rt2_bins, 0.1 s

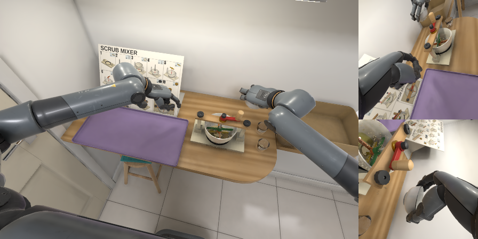R 672 -189 185, 62 -23 -75, 39 92 5, 73, tips 17 1 124, 27 87 125, 6 93 125, -14 43 56. L 561 166 170, -2 0 -100, -68 73 1, 0, tips 35 -78 94, 29 -110 120, 6 -41 65, -13 -37 59. Base. Head 11 53. Camera 124 15 709, 59 12 -80, 20 -98 0

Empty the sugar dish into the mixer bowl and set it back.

0 117 138 139 130 131 129 101 128 128 128 128 128 128 128 128 128 128 128 128 128 128 128 128 128 128 255 128 128 128 128 128 128 128 128 128 128 128 128 128 128 128 128 128
